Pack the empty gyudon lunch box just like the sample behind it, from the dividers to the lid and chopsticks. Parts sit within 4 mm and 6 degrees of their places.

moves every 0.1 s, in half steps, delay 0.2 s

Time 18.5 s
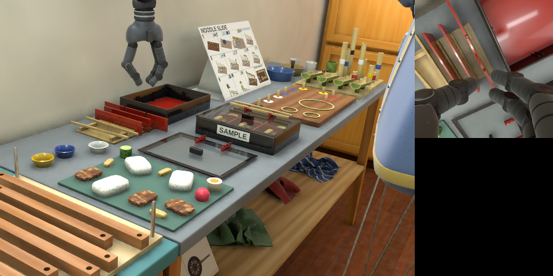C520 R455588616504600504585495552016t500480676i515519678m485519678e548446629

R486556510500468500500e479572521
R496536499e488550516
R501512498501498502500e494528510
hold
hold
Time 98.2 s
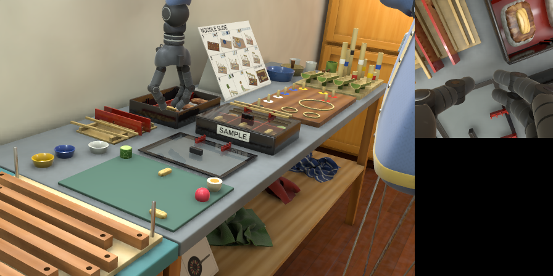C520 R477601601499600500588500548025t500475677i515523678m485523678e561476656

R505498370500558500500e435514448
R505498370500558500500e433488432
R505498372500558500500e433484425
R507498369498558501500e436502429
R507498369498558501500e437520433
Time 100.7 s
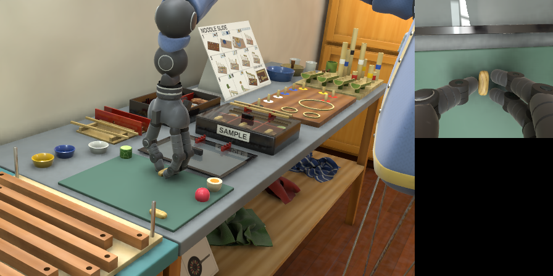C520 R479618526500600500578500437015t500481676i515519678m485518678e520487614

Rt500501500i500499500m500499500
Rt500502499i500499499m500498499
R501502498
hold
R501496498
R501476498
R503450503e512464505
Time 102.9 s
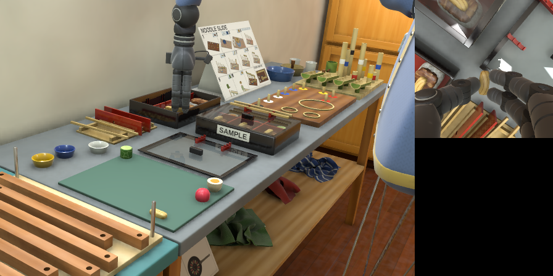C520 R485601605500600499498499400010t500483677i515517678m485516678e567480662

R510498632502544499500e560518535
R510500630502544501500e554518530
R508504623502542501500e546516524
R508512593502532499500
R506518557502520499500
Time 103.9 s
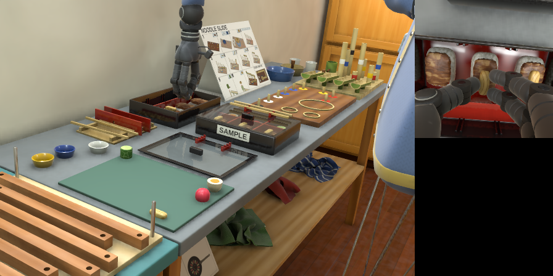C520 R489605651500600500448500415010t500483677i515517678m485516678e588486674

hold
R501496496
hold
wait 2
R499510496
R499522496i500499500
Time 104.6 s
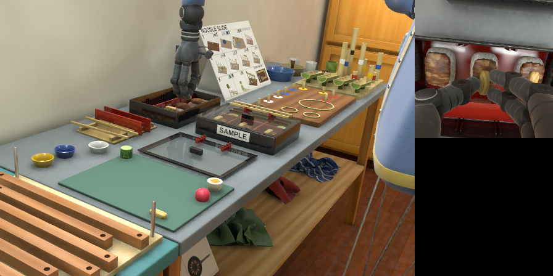C520 R489605651500600500448500415010t500483677i515517678m485516678e589486674

R501526498t500501500m500499500
R501518498t500499500i500501500m500501500
R501508498t500498500i500502500m500502500
Rt500496500i500504500m500504500
Rt500495500i500505500m500505500
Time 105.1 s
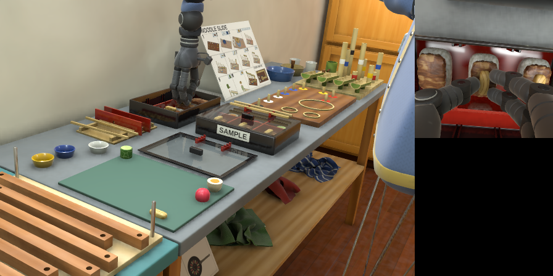C520 R488610651500600500448500415012t500482677i515517678m485516679e587489674

Ri500502500
Ri500501500
hold
R501492498
R501470498
R502444491e503474497
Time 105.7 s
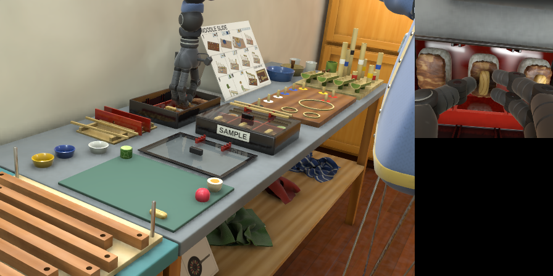C520 R488610651500600500448500415021t500477677i515521678m485521679e587489675

R500420463e498462492
R496414428t500498500i500502500m500502500e485452483
R495438393e465442470
R495472371i500502500e449460467
R494492360e438482465
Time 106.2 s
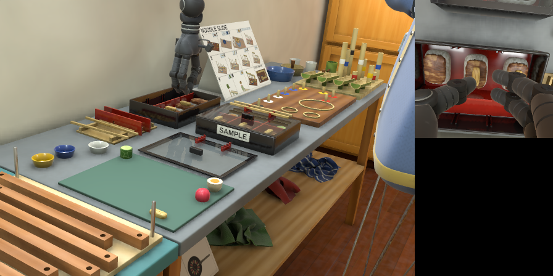C520 R488596644499600500448500414022t500477677i515521678m485522679e588481673

R494500360e436496466
R496498360e433496461
R495498358e427472446
R495496356e424464438
R495496356e424478438
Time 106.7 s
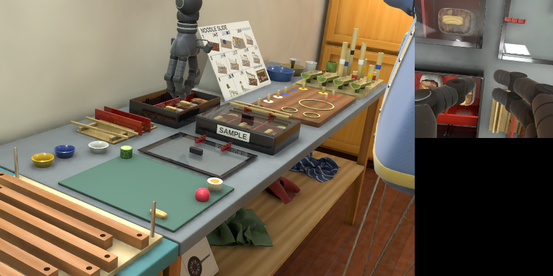C520 R486593610500600501448501415025t500475677i515523678m485523679e572474663

R495498358e422500439
R494498360e424504438
R494498360e423506432
R493498358e422506424
R495498358e423506420
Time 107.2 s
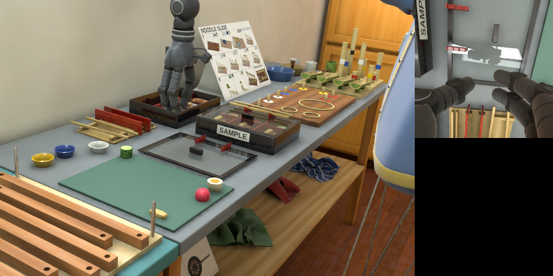C520 R484593573500600501448501415025t500475677i515523678m485523679e551468646

R495498358e426506415
R496496360498502501500e429508410
R496498360e431512403
R494498360e436508400
R493498358
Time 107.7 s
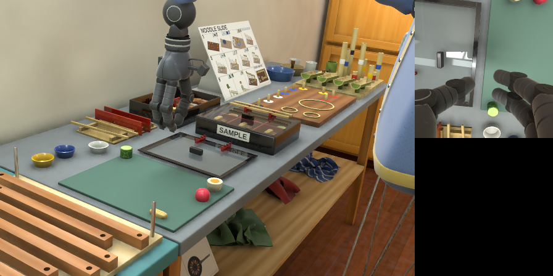C520 R482593537500600501448501415025t500475677i515523678m485523679e531468623

R493498358
R493498358e448514388
R496500360e453514386
R497504364500500500500e459516385
R496532385e463534400
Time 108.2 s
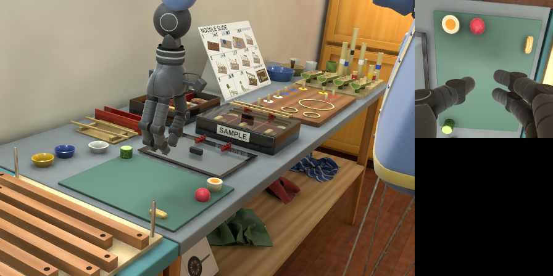C520 R480593497500600500447500415025t500475677i515523678m485523679e513470587

R496556412e469548421
R499566452e478552458
R500558485e487542485
R501534502
R503512503
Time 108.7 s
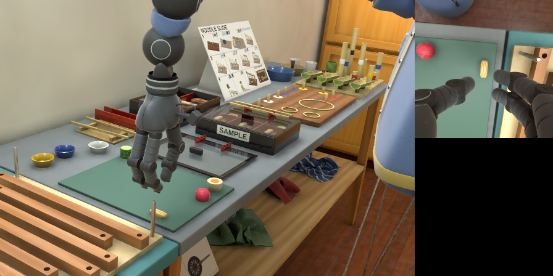C520 R479603474501600501447501415025t500475677i515523678m485523679e506478569

hold
hold
hold
hold
hold
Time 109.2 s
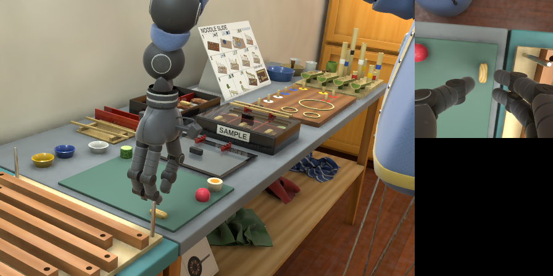C520 R479608474500600500447500415025t500475677i515523678m485523679e506481569

R502500499
hold
R502498499
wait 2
R503520497500502500500
R505542496498504501500t500505500i500496500m500495500
R505552496t500506500i500495500m500494500
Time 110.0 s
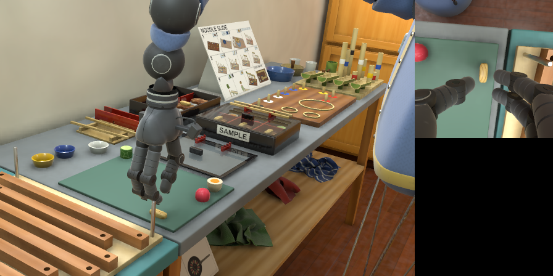C520 R479608475500600500447500415025t500475677i515523678m485523679e506481570

R504544499t500506500i500495500m500494500
R502526499t500506500i500495500m500494500
Rt500506500i500495500m500494500
R502500499t500506500i500495500m500494500
Rt500502499i500499500m500498499
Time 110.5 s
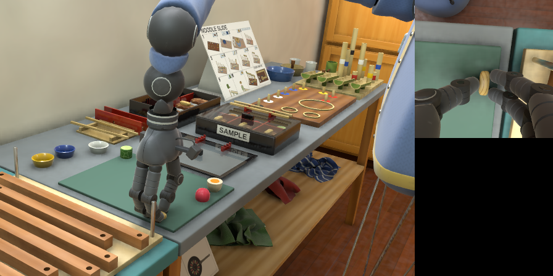C520 R479618474500600500446500416012t500483677i515517678m485516679e504489569

Rt500503498i500498499m500497498
hold
hold
hold
R502476499
R502450508e508466512
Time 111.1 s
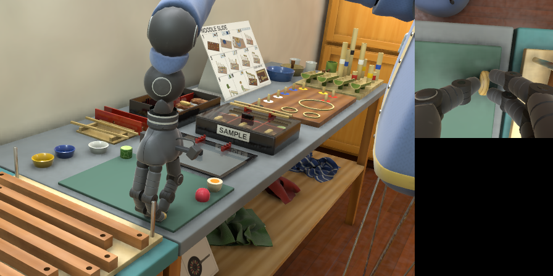C520 R479618474500600500446500416010t500484677i515516678m485515678e504489569

R503422532e517444539
R509412562e527438565
R513434596e535452594
R515468620e540474611
R515492633e544488619
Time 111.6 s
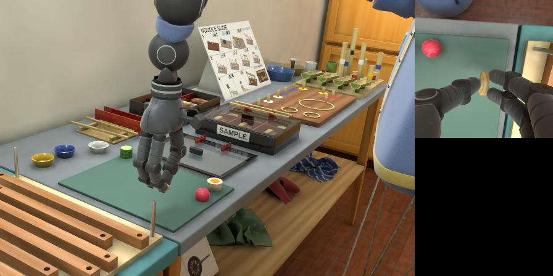C520 R480603483499600500446499416010t500484677i515516678m485515678e508479577

R513496635
R515498633502498499500
R516498631e556498609
R516498631e563492605
R517498632e568494601
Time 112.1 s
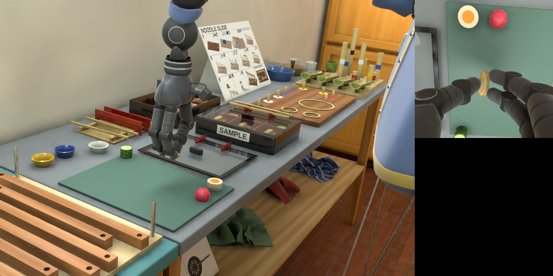C520 R484601518499600499447499416010t500484677i515516678m485515678e520474608

R517498632e571500598
R514498631e575500595
R514498631e577502588
R514498631e580502583
R514496631e582502579
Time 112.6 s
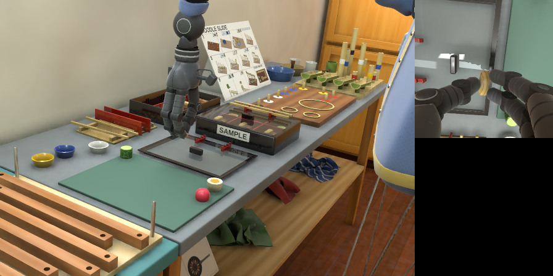C520 R488601553499600499447499415010t500484677i515516678m485515678e538473635

R517496632502498499500e586502576
R516496631e586502569
R514498631e584506563
R514498631e583508558
R514496631e579510552
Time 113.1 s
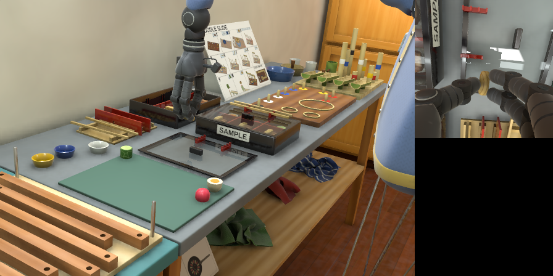C520 R492601588500600499447499415010t500484677i515516678m485515678e561473656

R517496632e578510547
R516498631e574510541
R516498631e568510535
R514494631e565512532
R514496631502498499500e558514527
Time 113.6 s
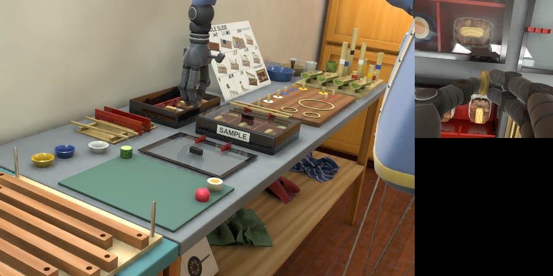C520 R496601623500600499447499415010t500484677i515516678m485515678e583474669

R514498631e552512523
R514498629e545510519
R513502621e535512515
R511510590e522512511
R508518556
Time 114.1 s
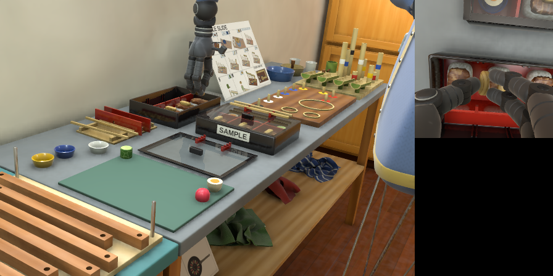C520 R500601658500600499448499414010t500484677i515516678m485515678e598477676

R505512524
R502502506
hold
hold
hold
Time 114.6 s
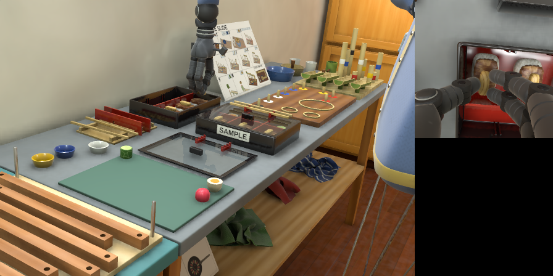C520 R501605669500600500448500414010t500484677i515516678m485515678e601479677

hold
hold
R501496496
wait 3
R499510496
R499524496t500502499m500499499
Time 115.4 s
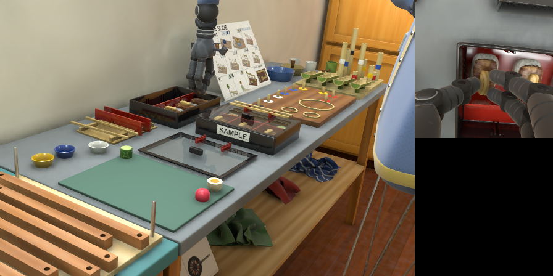C520 R501605669500600500448500414010t500484677i515516678m485515678e601479677

R499528496500498500500t500501500i500499500m500499500
R501520498t500499500i500501500m500501500e497528505
Rt500498500i500502500m500502500
Rt500497500i500504500m500503500
R501496496t500496500i500505500m500505500
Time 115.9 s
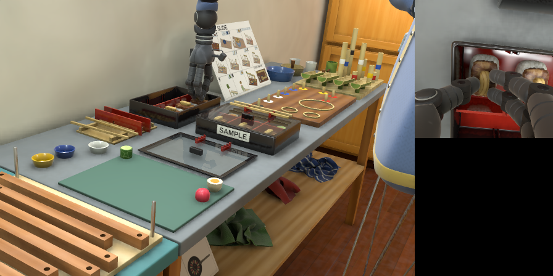C520 R501610669501600500449500414012t500483677i515517678m485516678e600482678

Rt500495500
Ri500502500
hold
R501492498
R498472494
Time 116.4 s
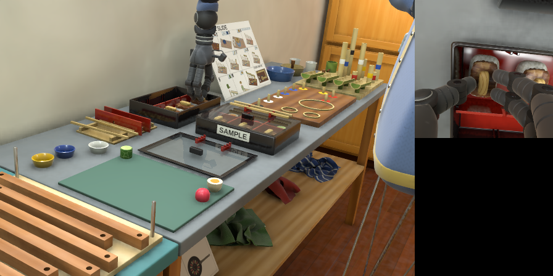C520 R501610668500600500449500414022t500477677i515522678m485521678e600483678

R491452484500494500500t500497500i500503500m500504500
R467454449500476500500t500489500i500512500m500512500
R440468411500456500500t500481500i500519500m500519500e427474469
R420484387502446499500e400474455
R417492382502444499500e395484451
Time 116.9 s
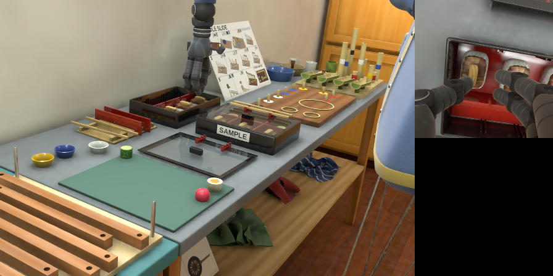C520 R496603662500600499459499409035t500470677i515528678m485528679e599480677

R421498383500444500500e398490448
R422496385498444501500e401488443
R422498385499444502500e401488437
R421498383499444502500
R421498383501444502500
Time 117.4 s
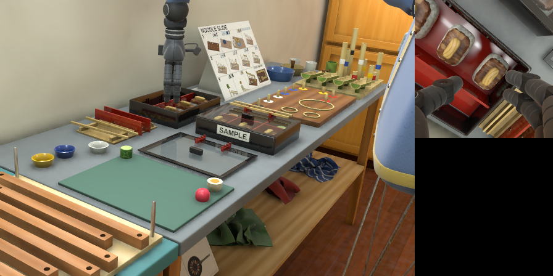C520 R475602633501600500508500400061t500457677i515541678m485541679e572474663

R419496384500444500500e402496420
R419496384500444500500e405494413
R419496384499444502500e410496409
R421498383499444502500e415498406
R422496385499444502500
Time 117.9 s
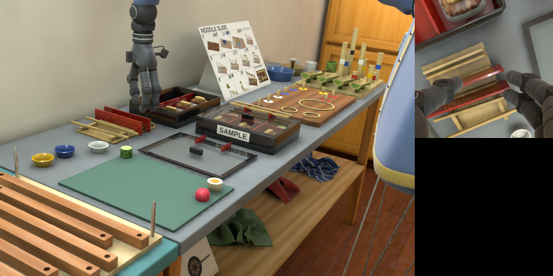C520 R453602603501600500556500417061t500457677i515541678m485541679e547470643

R422496385501444502500
R422498385501444502500
R421498383501444502500e425506376
R419498384501444502500e431522380
R422502385501444502500e436540385
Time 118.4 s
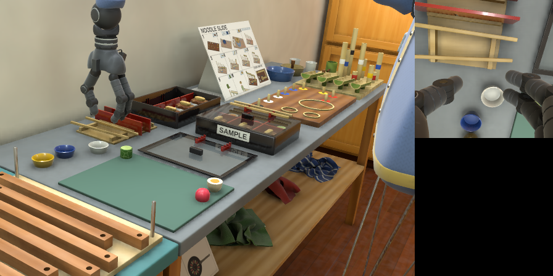C520 R432602573500600500590500456061t500457677i515541678m485541679e526470616

R429516395499448502500
R452532426499464502500
R474536460501480502500
R492526486
hold
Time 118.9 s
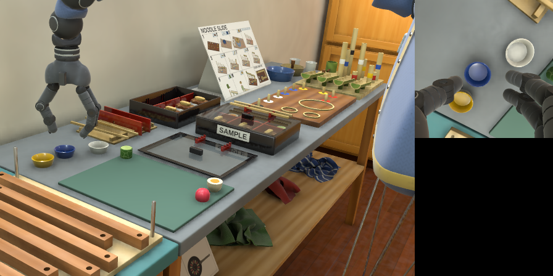C520 R415607549500600500600500496061t500457677i515541678m485541679e511477587

hold
hold
hold
hold
hold
R502498499
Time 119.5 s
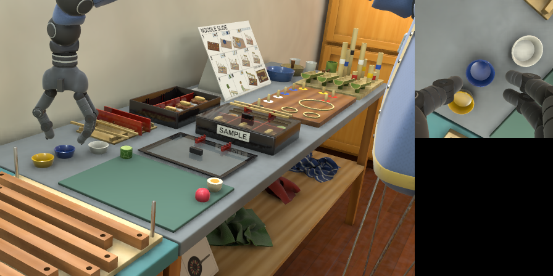C520 R414609548500600500600500498061t500457677i515541678m485541679e510479585

hold
hold
hold
R494518502e490536494
R488540503t500505500i500495500m500495500e486560496
R490554503t500506500i500494500m500494500e485564492
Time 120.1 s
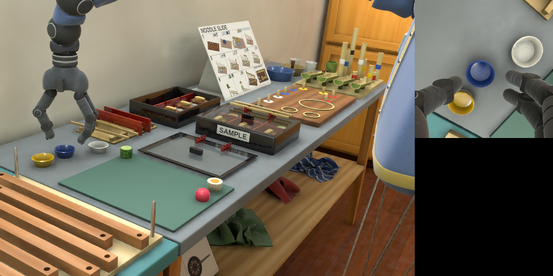C520 R414609548500600500600500498062t500457677i515541678m485541679e510479585

R496546501500500500500e490548493
R501526498t500506499i500494499m500494499e494528493
Rt500506499i500494499m500494499e496514493
Rt500506500i500494500m500494500
Rt500500501i500495500m500495500
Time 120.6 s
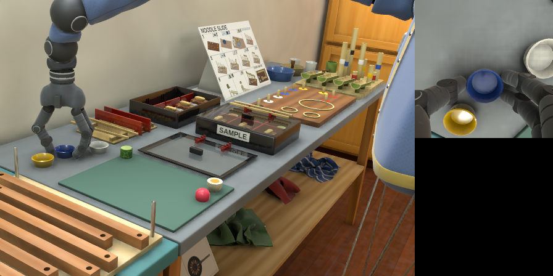C520 R412620549500600500600500498047t500464677i515534678m485534678e508489585

Rt500502500i500499500m500499500
Rt500505498i500499499m500498499
Rm500499499
Rt500506498i500496499m500496499
R501492498t500505499i500495499m500495499
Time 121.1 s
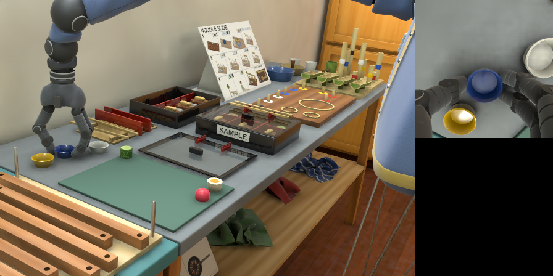C520 R412620549500600500600500498043t500466677i515532678m485532678e508489585

R501472498
R505446503500498500500
R513418525500492500500
R527408553500484500500
R542432590500476500500
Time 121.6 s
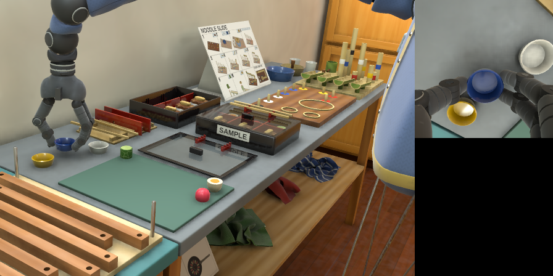C520 R413613550500600500600500499043t500467676i515532678m485532678e508486585

R555468613499470498500e545470591
R558492625499466498500e548494603
R558496623499464498500e551500600
R560498622500464500500e554510601
R561496622502464499500e555506592
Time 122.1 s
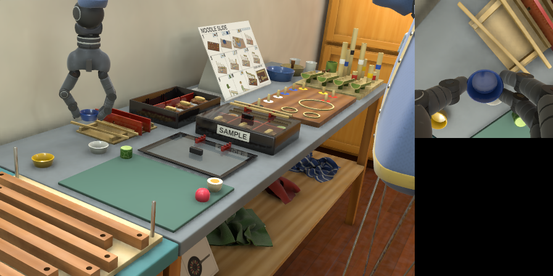C520 R425602576500600500597501524043t500467676i515532678m485532678e520473607

R560496624501466498500e559514591
R559496622499466498500e559514583
R558500623500466500500e564524586
R560496622500464500500e564518578
R560496622502464499500e562506566
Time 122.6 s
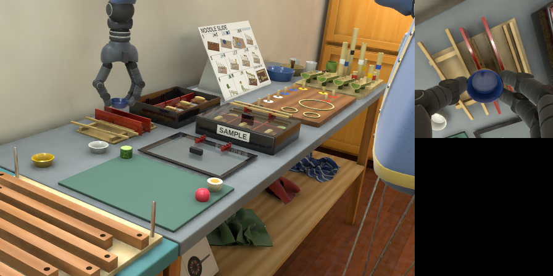C520 R440602608500600499585501553043t500467676i515532678m485532678e537473633

R560496622502464499500e562516564
R558498619500466500500e559524560
R555502615499468498500
R541508588500474500500
R528514554502484499500e521522521
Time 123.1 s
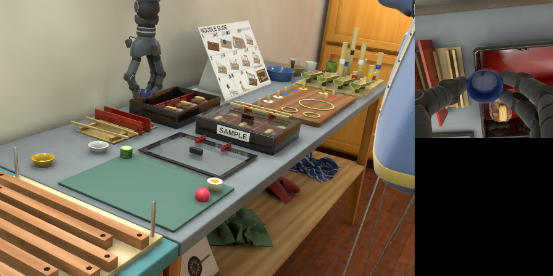C520 R455602641500600499564501577043t500467676i515532678m485532678e555476652

R513508523502492499500e505524511
R506502507
hold
hold
hold
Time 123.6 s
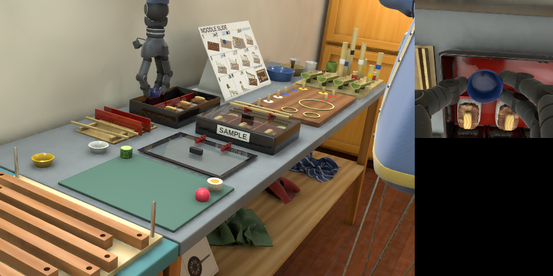C520 R460605652500600499555501584043t500467676i515532678m485532678e562479658

hold
R499496496
hold
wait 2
R504516499
R504538499
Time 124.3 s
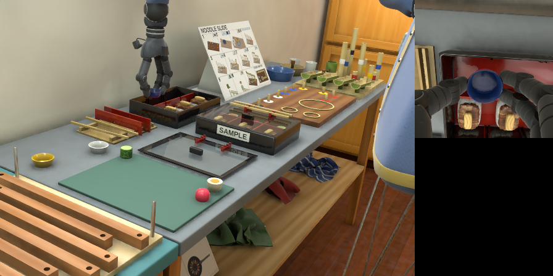C520 R460605651500600499555500584043t500467676i515532678m485532678e562479658

R504554499
R501550498t500504499i500497499m500497499e488548503
R501540498t500501500i500499500m500499500
R501524498t500499500i500501500m500501500
R501508498t500498500i500502500m500502500
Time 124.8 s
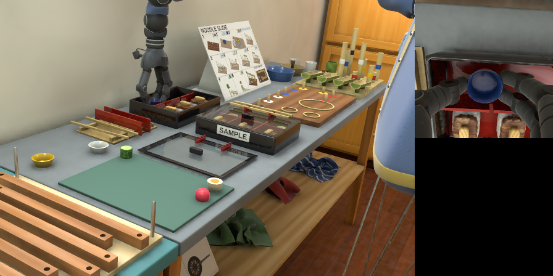C520 R461615651500600499555500584043t500467676i515532678m485532678e561485659

Rt500497500i500504500m500504500
Rt500496500i500505500m500505500
Rt500496500m500505500
Rm500503500
hold
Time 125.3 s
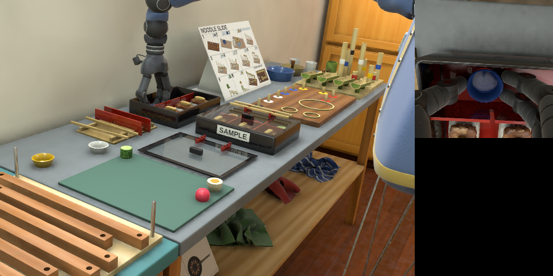C520 R461618652500600499555500584050t500463677i515536678m485536678e560488659

R501492498i500501500
R501472498
R502446493
R508420477500502500500
R518412453500506500500t500504500i500496500m500495500
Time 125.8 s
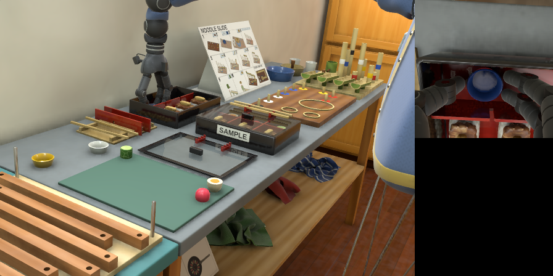C520 R461617652500600499555500584055t500461677i515538678m485538678e561487659

R529436417502512499500t500505500i500495500
R539470387502516499500t500505500i500495500m500495500
R544494369499516498500i500498500e495498495
R544498367498516499500t500504499i500497499m500496499
R545500367498516499500t500501500i500499500m500499500
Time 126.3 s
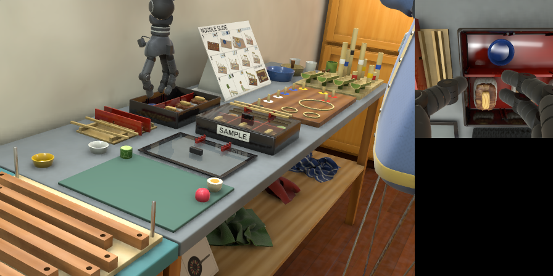C520 R466601636499600501561500579047t500465677i515534678m485534678e565478660

R546498369499518498500
R546500369499518498500t500499500
R545500367498516499500t500499500e466504476
R545500367498516499500
R545496367498518499500
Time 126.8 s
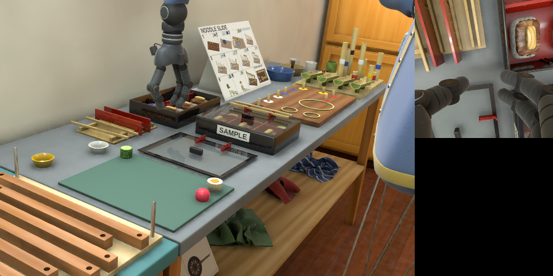C520 R477601603499600501572500569043t500467676i515533678m485532678e562478658

R545498367499518498500
R544498369499516498500e446504455
R544498367498516499500e440476436
R544498369498516501500e440466428
R546498369500516500500e438480428
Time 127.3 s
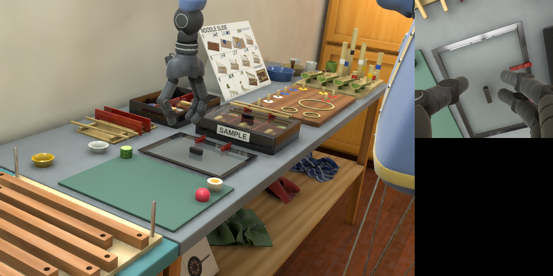C520 R488601569500600501582500557044t500466676i515533678m485532678e549478648

R546498369499518498500e436502427
R544498369498518499500e437508424
R545498371498516499500
R543500372500516500500
R542504378500516500500
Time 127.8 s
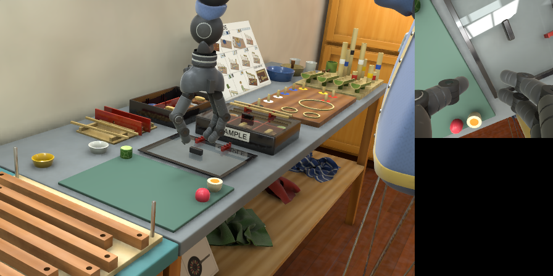C520 R500601535500600500590500544044t500466676i515533678m485532678e532473627

R534512405500512500500
R520518440498508499500
R509514473
hold
hold
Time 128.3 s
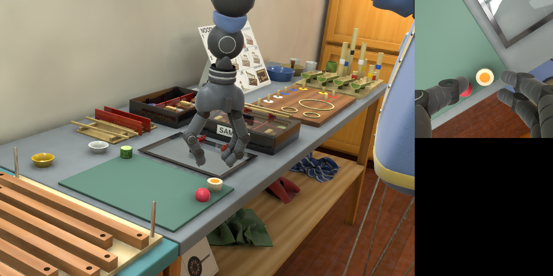C520 R508603508500600501595500533044t500466676i515533678m485532678e518477606

R501498498
hold
hold
hold
hold
